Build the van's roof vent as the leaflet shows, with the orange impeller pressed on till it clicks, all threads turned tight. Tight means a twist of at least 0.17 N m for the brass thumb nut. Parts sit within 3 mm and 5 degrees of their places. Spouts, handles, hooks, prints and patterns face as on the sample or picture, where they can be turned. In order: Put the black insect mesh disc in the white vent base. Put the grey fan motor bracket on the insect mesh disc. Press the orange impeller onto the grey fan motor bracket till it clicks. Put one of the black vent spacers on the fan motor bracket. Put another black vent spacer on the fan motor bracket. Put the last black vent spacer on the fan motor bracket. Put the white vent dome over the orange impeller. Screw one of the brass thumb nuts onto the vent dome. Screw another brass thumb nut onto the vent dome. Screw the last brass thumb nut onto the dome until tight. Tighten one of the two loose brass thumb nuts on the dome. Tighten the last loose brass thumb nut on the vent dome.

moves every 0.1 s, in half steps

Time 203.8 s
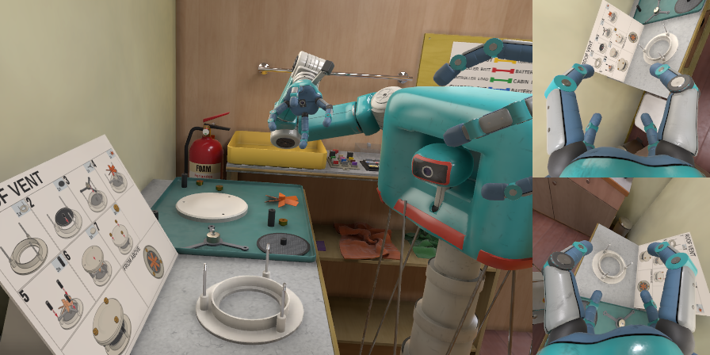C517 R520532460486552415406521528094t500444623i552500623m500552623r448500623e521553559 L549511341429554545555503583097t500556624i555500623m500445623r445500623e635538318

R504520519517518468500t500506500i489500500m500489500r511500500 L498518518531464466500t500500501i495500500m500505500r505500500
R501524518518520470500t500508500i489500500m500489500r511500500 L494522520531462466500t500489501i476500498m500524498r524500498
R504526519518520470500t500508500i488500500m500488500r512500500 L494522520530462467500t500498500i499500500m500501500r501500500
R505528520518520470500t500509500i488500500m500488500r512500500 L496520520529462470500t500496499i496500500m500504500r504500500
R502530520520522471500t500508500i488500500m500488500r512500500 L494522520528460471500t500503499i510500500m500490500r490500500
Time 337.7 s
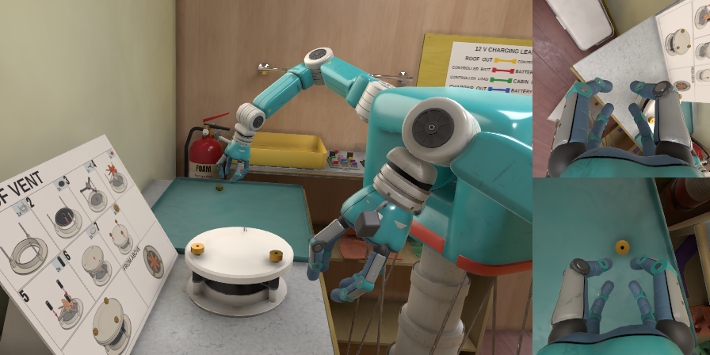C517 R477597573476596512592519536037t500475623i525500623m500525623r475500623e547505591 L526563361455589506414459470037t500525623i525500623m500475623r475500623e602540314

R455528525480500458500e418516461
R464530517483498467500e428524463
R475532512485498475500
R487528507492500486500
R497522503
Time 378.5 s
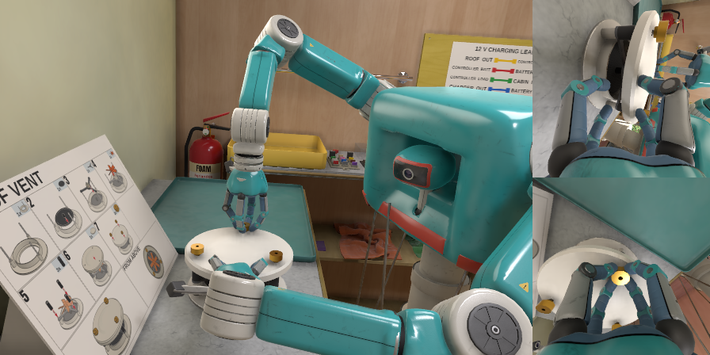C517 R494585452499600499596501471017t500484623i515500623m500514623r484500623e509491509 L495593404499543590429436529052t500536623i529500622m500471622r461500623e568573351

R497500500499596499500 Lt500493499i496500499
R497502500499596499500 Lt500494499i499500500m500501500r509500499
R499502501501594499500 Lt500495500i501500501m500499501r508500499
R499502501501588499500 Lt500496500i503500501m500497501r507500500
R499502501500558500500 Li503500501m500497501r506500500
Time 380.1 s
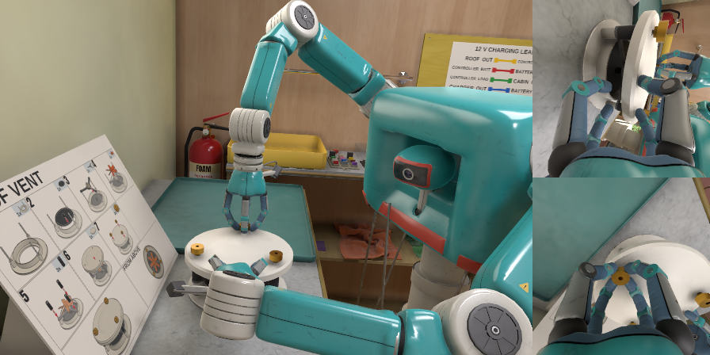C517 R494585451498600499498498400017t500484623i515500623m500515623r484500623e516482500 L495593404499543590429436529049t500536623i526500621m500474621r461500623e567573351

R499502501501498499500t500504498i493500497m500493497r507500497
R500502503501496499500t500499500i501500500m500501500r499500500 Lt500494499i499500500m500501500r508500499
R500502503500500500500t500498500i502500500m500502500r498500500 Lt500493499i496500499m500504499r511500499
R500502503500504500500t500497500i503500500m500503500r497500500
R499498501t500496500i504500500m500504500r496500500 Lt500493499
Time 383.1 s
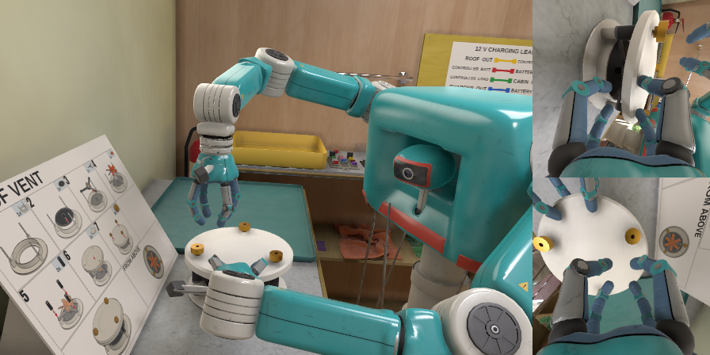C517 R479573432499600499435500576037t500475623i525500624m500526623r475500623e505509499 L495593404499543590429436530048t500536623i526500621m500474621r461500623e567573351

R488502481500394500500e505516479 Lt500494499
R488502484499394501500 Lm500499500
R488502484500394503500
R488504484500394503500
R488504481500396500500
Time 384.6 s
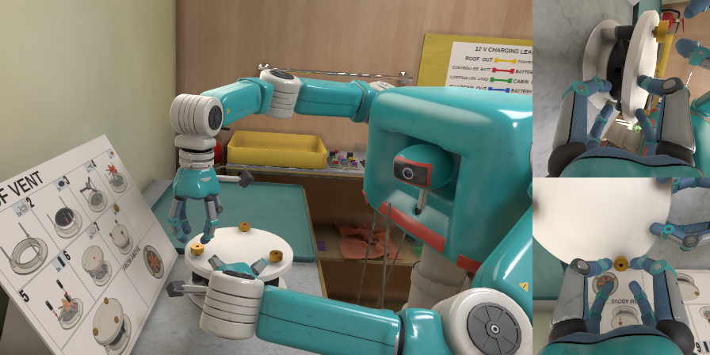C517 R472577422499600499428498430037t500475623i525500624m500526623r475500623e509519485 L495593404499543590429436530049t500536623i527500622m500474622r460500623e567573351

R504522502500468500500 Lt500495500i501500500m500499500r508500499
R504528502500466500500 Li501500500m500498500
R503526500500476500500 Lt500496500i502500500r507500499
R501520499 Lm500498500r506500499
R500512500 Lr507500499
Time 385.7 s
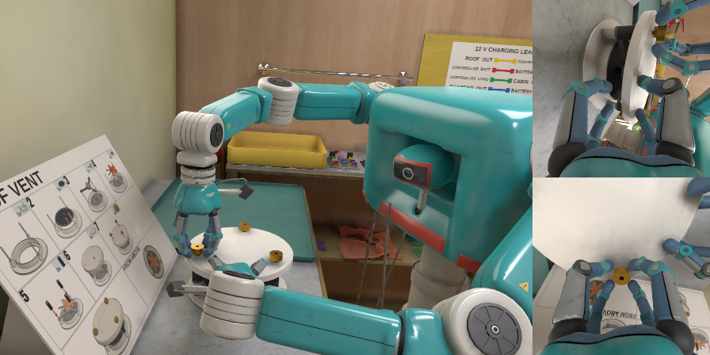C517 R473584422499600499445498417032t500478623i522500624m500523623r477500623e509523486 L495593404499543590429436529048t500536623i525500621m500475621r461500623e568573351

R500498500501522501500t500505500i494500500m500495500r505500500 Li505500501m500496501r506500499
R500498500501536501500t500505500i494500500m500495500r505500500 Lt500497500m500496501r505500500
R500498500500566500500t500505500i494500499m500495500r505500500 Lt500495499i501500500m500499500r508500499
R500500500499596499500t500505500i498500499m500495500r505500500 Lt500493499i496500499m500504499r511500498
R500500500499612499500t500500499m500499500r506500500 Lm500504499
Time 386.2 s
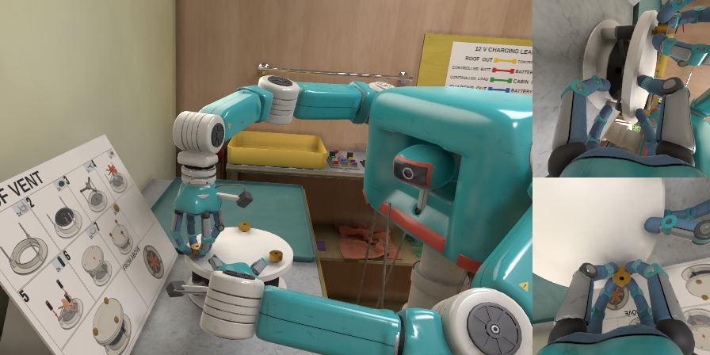C517 R473584422499600499412498453020t500484624i517500624m500517624r483500624e509523486 L495593404499543590429436529051t500536623i528500622m500472622r460500623e567573351

R500500500500614500500t500504498i492500497m500494497r506500497
R499500499501612499500t500511494i482500491m500485492r514500492
R499500499500612497500t500513493i479500489m500482490r517500489
R499500501499614499500i481500490m500483491r517500490e500490500
R499498501500614500500t500512494 Lr510500499
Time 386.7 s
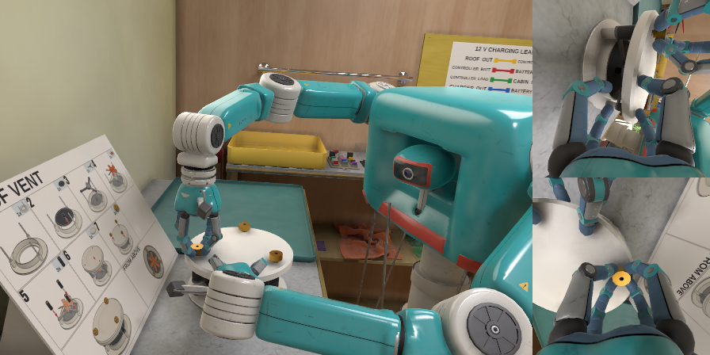C517 R473585422499600499420500561017t500485623i516500623m500516623r485500623e509522485 L495593404499543590429436529048t500536623i525500621m500475621r461500623e567573351

R499498501500614500500 Lt500495499i502500500m500499500r509500499
R499498501499614499500t500513493i479500488m500481490r519500489 Li503500501m500498501r508500500
R499500501499614499500t500515492i477500487m500479488r521500488 Lt500496500m500497501r507500499
R499500501501612499500t500517491i475500485m500477487r523500486 Lt500494499i500500501m500499500r509500499
R499500501501612499500 Lt500493499i498500499m500502499r511500498
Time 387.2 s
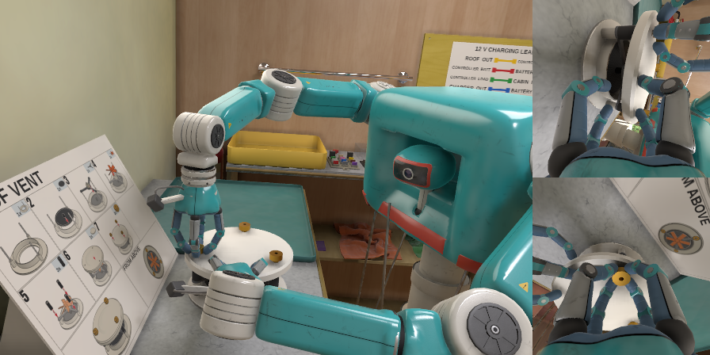C517 R473585422499600499512501599017t500485623i515500623m500515622r485500623e509520485 L495593404499543590429436529050t500536623i527500622m500473622r460500623e567573351

R499500501501614499500
R500500503500614500500
R501500501500612500500 Lm500500501r510500499
R500500503500612497500 Li501500501r509500499
R500500500500614497500 Lt500494499m500499500
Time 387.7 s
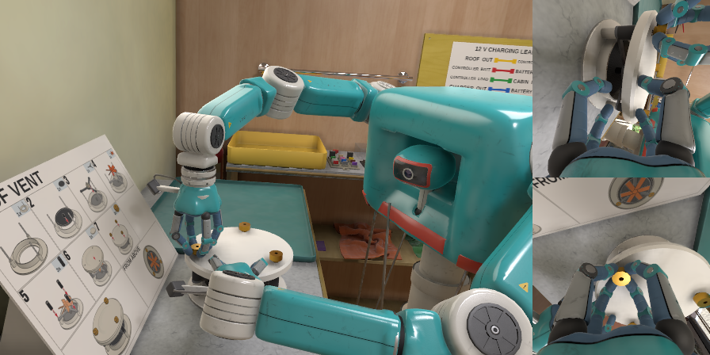C517 R473585422498600499587502550017t500485623i515500623m500515623r485500623e510518484 L495593404499543590429436530049t500536623i526500621m500474622r461500623e567573351

R501500501501614499500 Lt500495500i502500501m500498500r508500499
R501502501500612500500 Li502500500m500497500r507500499
R501502501499612499500t500515492i478500487m500479488r521500487e504488496 Lt500496500i503500501e501504501
R501502501500614497500t500516491i476500486m500477487r523500486 Lr506500499
R501502501501614499500 Lt500495499i499500500m500501500r508500499
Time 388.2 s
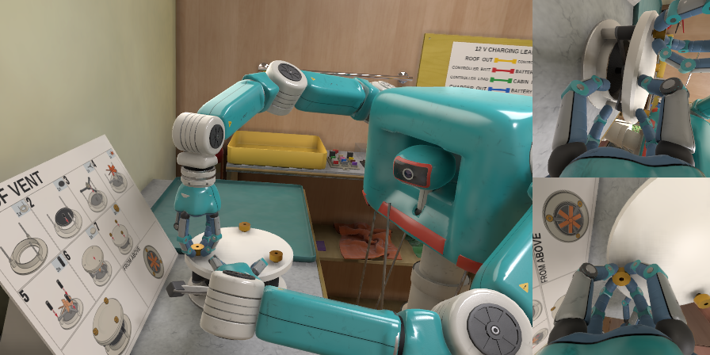C517 R473585422498600499581501441017t500485623i515500623m500516623r485500623e511516483 L495593404499543590429436529052t500537623i529500623m500472622r460500623e568573351

R501502501501612499500 Lt500494499i497500499m500502500r510500499
R501502501499612499500m500477486 Lt500493499i496500499m500503500
R501502501499614499500
R501502501501614499500 Lt500494499i500500499m500501500r509500499
R500504500501604499500 Lt500495499i502500500m500498500r507500499
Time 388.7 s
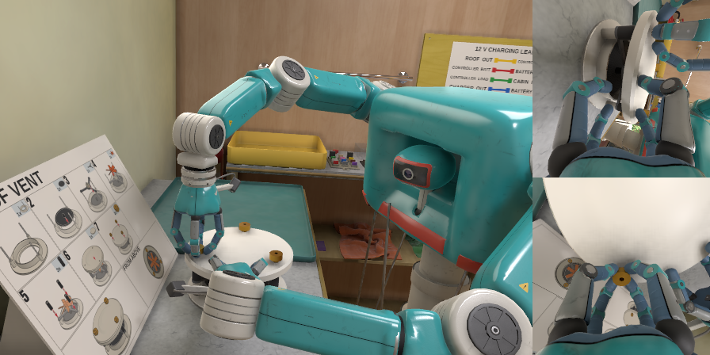C517 R473585422498600499491499400017t500485623i515500623m500516623r485500623e512514481 L495593404499543590429436529049t500536623i526500621m500474622r460500623e568573351

R500504500500568500500 Lt500496500i504500501m500496501r506500500
Lt500497500i504500502m500496501r505500500
Li502500500m500498500r506500499
Lt500495499i499500499m500501499r508500499
Rt500512493i481500490m500482490r518500490 Lt500494499i497500499m500503499r509500499
R500502500500494500500t500504498i493500497m500494497r506500497 Lt500493498i496500499m500504499r511500498
R500500500500484500500t500499500i501500500m500501500r499500500
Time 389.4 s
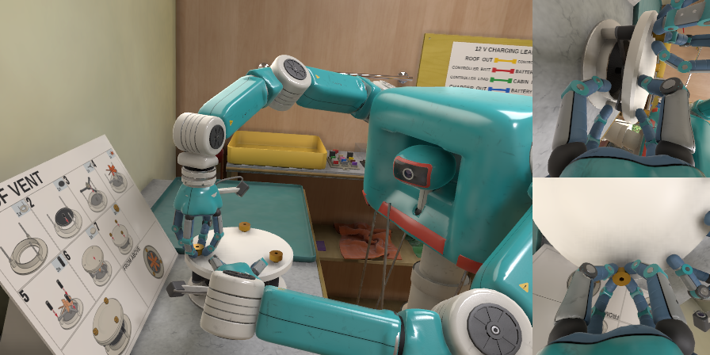C517 R473584422498600499472498404018t500485623i516500623m500516623r485500623e512513481 L495593404499543590429436529050t500536623i527500621m500473622r460500623e567573351

R500500500500466500500t500498500i502500500m500502500r498500500 Lt500493499
R500500500500448500500t500497500i503500500m500503500r497500500
R500500500500422500500t500496500i504500500m500504500r496500500
R499498499500400500500t500494500i506500500m500505500r495500500 Lt500494499i501500500m500499500r509500499
R499498499500390500500t500496500 Lt500495500i503500501m500497501r507500500
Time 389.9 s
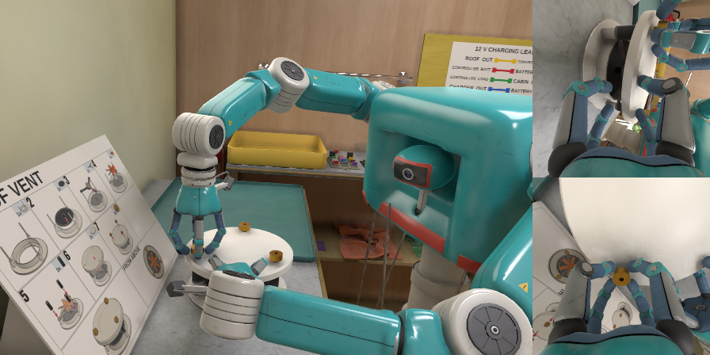C517 R473585422498600499529499404028t500479623i520500623m500521623r480500623e511515482 L495593404499543590429436530048t500536623i525500621m500475621r461500623e567573351

R501498499500390500500i503500500m500502500 Lt500496500i504500501m500496501r506500500
R500498500500390503500
R500498500500388503500r499500500 Lr507500499
R500498500500388500500 Lt500494499i499500500m500501500r508500499
R500498500500390500500 Li497500499m500503499r510500498
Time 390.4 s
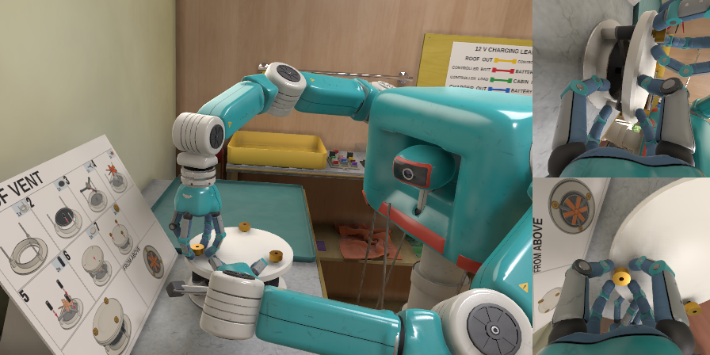C517 R473585422499600499597501474032t500477623i523500623m500523623r477500623e510517483 L495593404499543590429436529052t500537623i529500622m500471622r460500623e567573351

R500498500499388501500 Lt500493498i496500499m500504499r511500498
R500498500500388503500
R500498500501388501500 Lt500494499i499500500m500501500r510500499
R500498500501390501500 Li501500500m500499500r509500499
R500498500500390500500 Lt500495500i502500501r508500499
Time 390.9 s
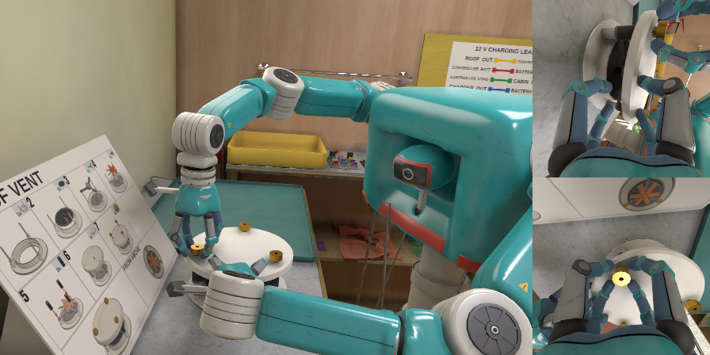C517 R473585422498600499573502569032t500477623i523500623m500523623r477500623e510519484 L495593404499543590429436530049t500536623i525500621m500475621r460500623e567573351

R500500500500390500500 Lm500498501
R500500500499390501500
R500498500499388501500 Li501500500
R500496500500388500500 Lt500496499i502500500m500498500r507500499
R499498499501390501500 Li503500500m500498500r506500499
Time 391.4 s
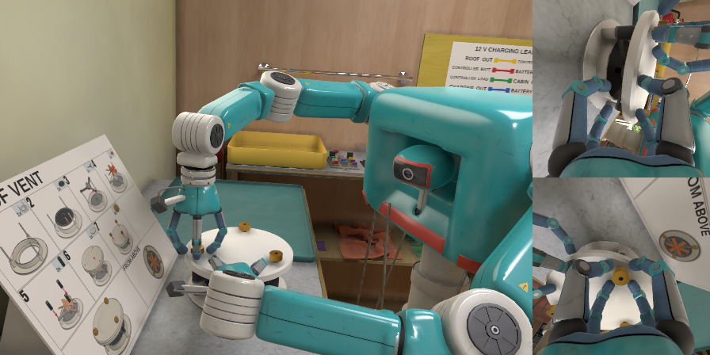C517 R473585422499600499479501598032t500477623i523500623m500523623r477500623e509521485 L495593404499543590429436530051t500537623i528500622m500472622r460500623e568573351

R500498500500390503500 Lm500498500
R500498500499390501500 Lt500494499i498500499m500502499r509500499
R500498500500388500500 Lt500493499i496500499m500504499r511500499
R500500500501390501500
R500498500501390501500
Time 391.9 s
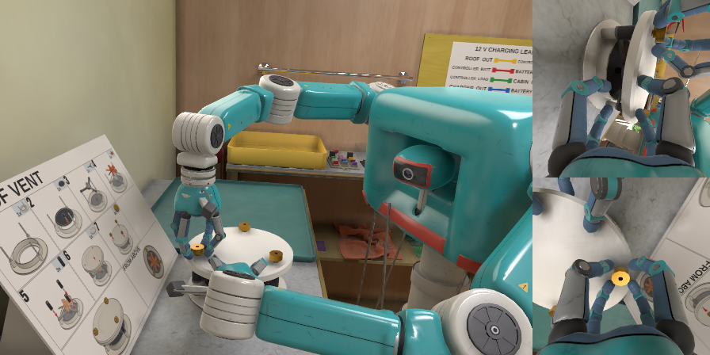C517 R473585422498600499406499534032t500477623i523500623m500523623r477500623e509522485 L495593404499543590429436530049t500536623i526500621m500474621r460500623e567573351

R500498500500388500500
R500498500500388500500
R500498500499390501500
R500498500500388503500
R499498501501396501500
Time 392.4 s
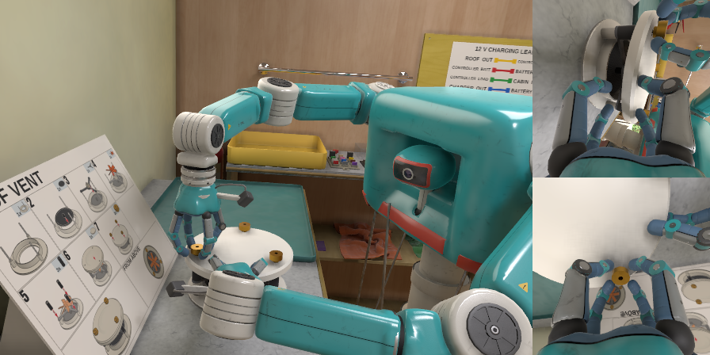C517 R473585422498600499422498437032t500477623i523500623m500523623r477500623e508524486 L495593404499543590429436530048t500536623i526500621m500475621r461500623e567573351

R500498500500434500500 Lt500494499i501500500m500499500r509500498
R500498500500476500500 Lm500498501r508500499
R500498500 Lt500495500i502500501
Li501500500m500499500r509500499
Rt500503500i495500500m500496500r504500500 Lt500494499i499500500m500501499r510500499
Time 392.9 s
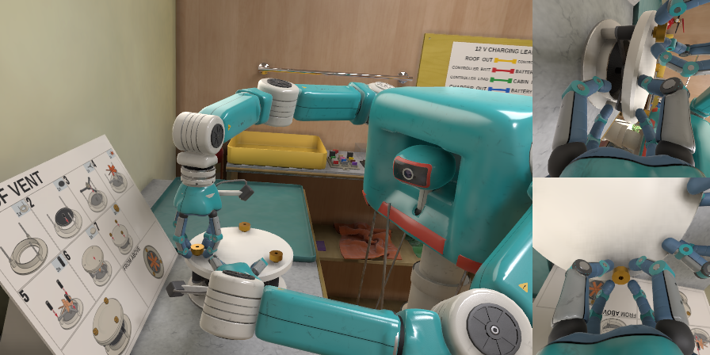C517 R473585422498600499443498418032t500477623i523500623m500523623r477500623e509524485 L495593404499543590429436530050t500537623i527500622m500473622r460500623e567573351

R500498500500504500500t500504500r505500500 Li499500500m500500499r509500499
R500498500500510500500t500504500i494500500m500495500 Li501500500m500499500
R500498500500522500500t500504500i494500500m500495500r505500500e501490499 Lt500495499r508500499
R500498500500538500500i494500500m500495500r505500500 Lt500494499i501500500r509500499
R499498499499568499500t500499500i499500499m500495500r505500500 Lt500493499i498500500m500502500r511500499
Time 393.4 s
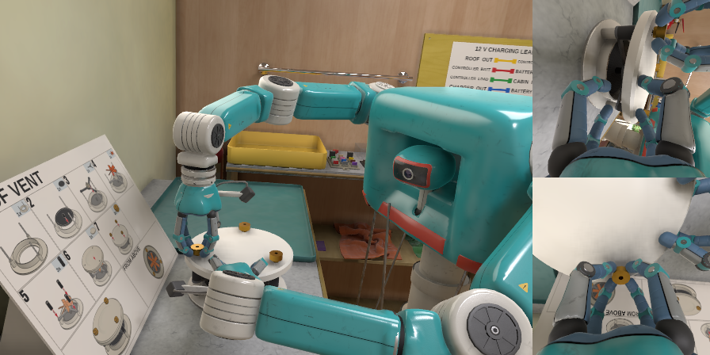C517 R473584422498600499431498428022t500482623i517500624m500517623r482500624e509523485 L495593404499543590429436530050t500536623i527500621m500473621r460500623e567573351

R500500500499596499500t500501499i497500498m500499499r502500499
R500500500501608499500t500508497i488500494m500490495r511500495
R500498500500612497500t500513494i481500490m500484490r518500490
R501498499499612499500i481500490m500483491 Lt500494499i501500500m500499500r510500498
R500498500500614500500 Lt500495500i503500501m500497501r508500499
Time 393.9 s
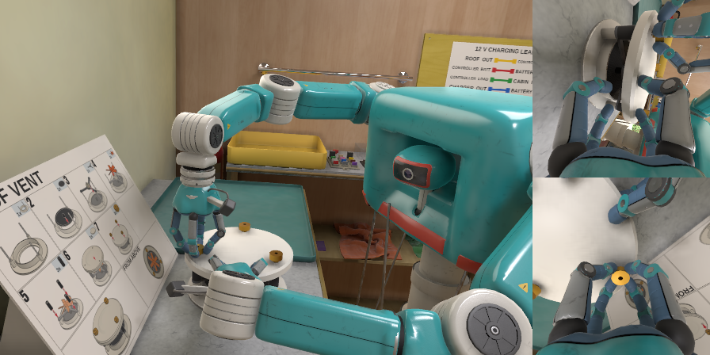C517 R473585422499600499400499505018t500483623i515500623m500515622r484500623e509522485 L495593404499543590429436530048t500536623i525500621m500475621r461500623e567573351

R501498499500614500500 Lt500496500i504500501m500496501r506500499
R501498499499612499500m500485492 Lt500497500i504500501m500496501r505500500
R501498499499612499500t500512494i481500490m500483491r518500490
R500498497500612497500t500513493i479500488m500481489r521500488 Lt500495499i500500499m500500499r507500499
R500498497500612500500t500515492i477500486m500479487r523500486 Lt500493499i496500499m500504499r510500499
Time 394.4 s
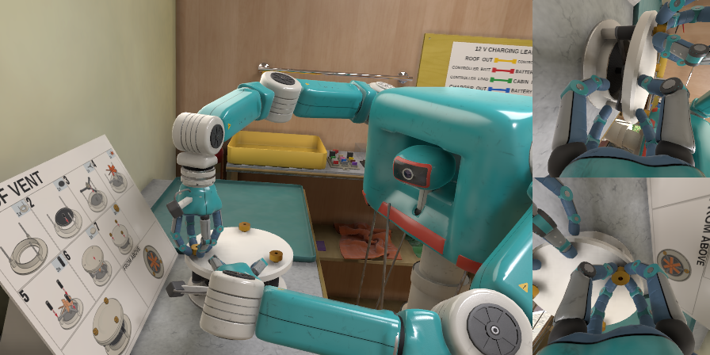C517 R473585422499600499453500588018t500483622i515500623m500515622r484500623e509521484 L495593404499543590429436530053t500537623i529500622m500471622r460500623e568573351

R500498497500614500500i476500486m500478487r524500486 Lr511500499
R500498497499614499500t500515492 Lr511500498
R500498497499612499500
R499498499500612500500
R499498499500612500500 Lt500495499i501500500m500498500r508500499
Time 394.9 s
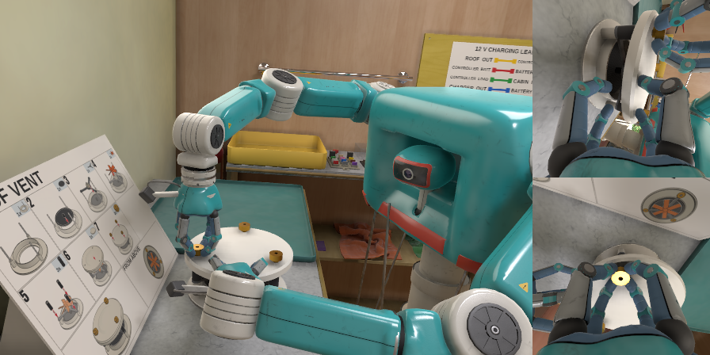C517 R473585422499600499561502580017t500484622i515500623m500515622r484500623e510519484 L495593404499543590429436529048t500536623i526500621m500475621r461500623e568573351

R499498499500612500500 Li503500501m500497501r506500500
R499498499499614499500i475501485r523501486e505490493 Lt500497500i504500501m500496501r505500500e503504503
R499498499499614499500 Li504500501
R499498499500612500500 Lt500495499i501500500m500499500r508500499
R499500499501612499500 Lt500493499i496500499m500503499r511500499
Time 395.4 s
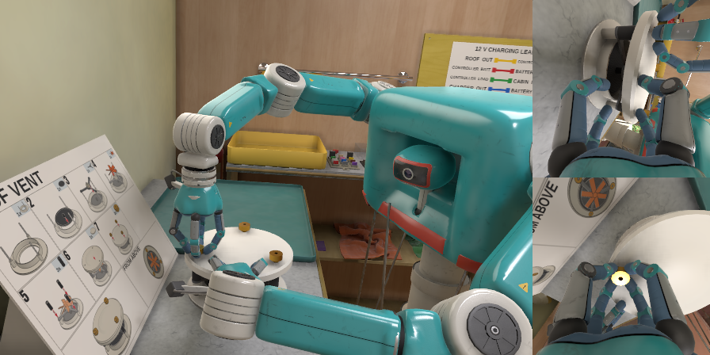C517 R473585422498600499599501489017t500484622i515500623m500515622r484500623e510517483 L495593404499543590429436529052t500537623i529500622m500471622r460500623e568573352

R497500500499614499500 Lm500504499
R497500500500614500500i475501485m499478487r523501486 Lt500493499r511500498
R499500501501612499500i475501485m499479487r523501486
R499500501501612499500i475501485m499479487r523501486 Lt500494499i501500500m500499500r509500499
R499500501500612500500i475501485r523501486 Lt500495499i503500500m500497500r507500499
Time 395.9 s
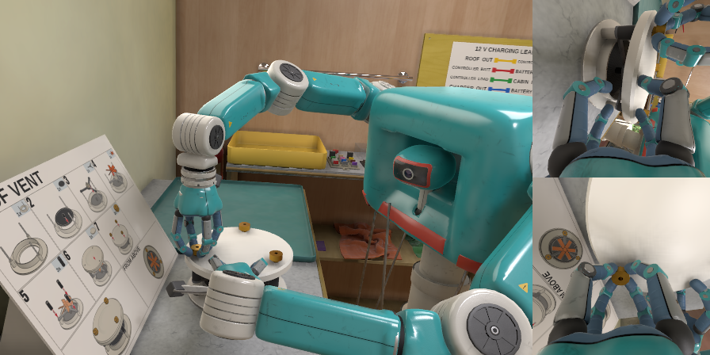C517 R473585422499600499541500409017t500484622i515500623m500515622r484500623e511515482 L495593404499543590429436530048t500536623i525500621m500475621r461500623e567573352

R499500501500612500500i475502485m499479488r523502486 Lt500496499i504500501m500496501r506500499
R499500501499606499500i475502485m499479488r523502486 Lt500497500i504500501m500496501r505500500
R499500501499568499500i475502484m499479487r523502486 Lt500495499i500500501m500501500r508500499
Ri475502484m499479487r523502486 Lt500493499i496500499m500504499r511500498
Ri475502484m499479487r523502486
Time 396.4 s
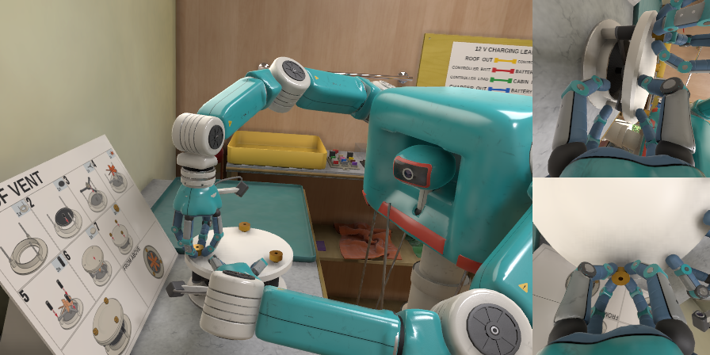C517 R473585422499600498471498404017t500484622i515500623m500515622r484500623e512514481 L495593404499543590429436530051t500537623i528500622m500472622r460500623e567573352

Ri475502484m499479487r523502486
Rt500512494i481502489m499483491r518502490
R499500501500494500500t500504498i493501497m500494497r506501497
R499500501500486500500t500499500i501500500m500501500r499500500 Lt500494499i502500500m500498500r508500499
R500500500500470500500t500498500i502500500m500502500r498500500 Lt500496500i504500501m500497501r507500500
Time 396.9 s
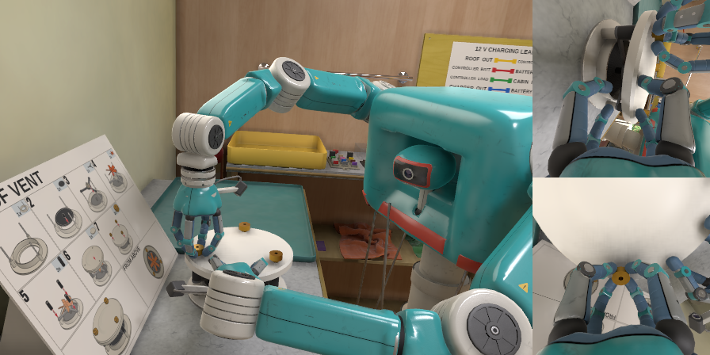C517 R473585422499600498479498402020t500482623i517500623m500516623r483500623e512514481 L495593404499543590429436530049t500536623i526500621m500474621r460500623e567573352

R500500500501450501500t500497500i503500500m500503500r497500500 Li505500501m500496501r506500500
R500500500501422501500t500496500i503500500m500504500r496500500 Li502500501m500498501r507500500
R500500500500400500500i503500500 Lt500493499i498500500m500502500r510500499
R499498501500392500500t500499500i503500500 Li496500499m500503499r511500498
R497498500499390501500i503500500
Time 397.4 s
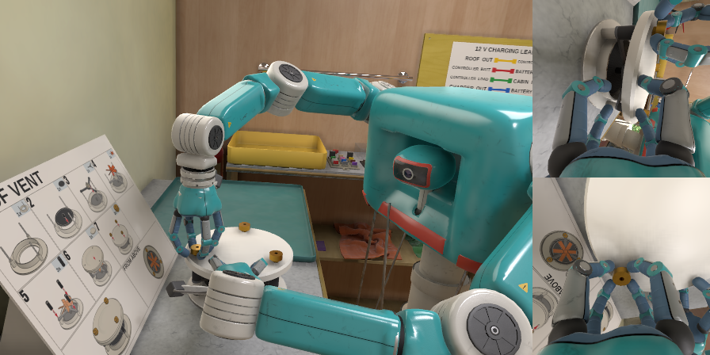C517 R473585422499600499547500412028t500478623i520500623m500520623r479500623e511516482 L495593404499543590429436530050t500536623i527500622m500473622r460500623e568573352

R500498500499388501500 Lt500494499i500500499m500500499r509500499
R501498499500388500500 Lt500495499i503500501m500498501r507500499
R501498499501390501500 Lt500496499i504500501m500496501r506500499
R500498497500390503500i502500500m500501500r499500500
R500498500499390501500t500499500m500502500 Lt500494499i499500500m500501500r508500499
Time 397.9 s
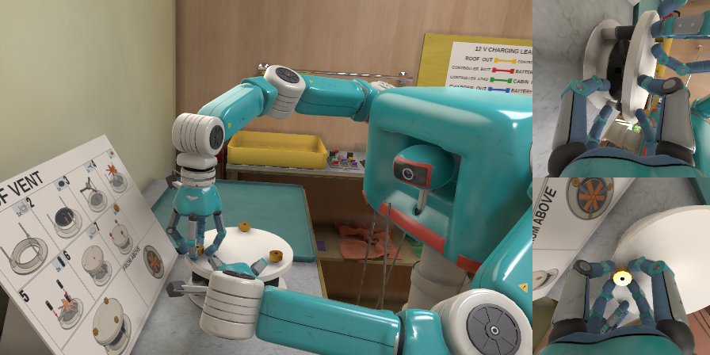C517 R473585422498600499600502504029t500479623i522500623m500521623r478500623e510518483 L495593404499543590429436530052t500537623i529500622m500471622r460500623e568573352

R500498500500388500500r499500500 Lt500493499i496500499m500504499r511500499
R500498500500388500500t500498500r499500500
R500498500500388500500
R499498501500390503500 Lm500501500
R500498500500390503500
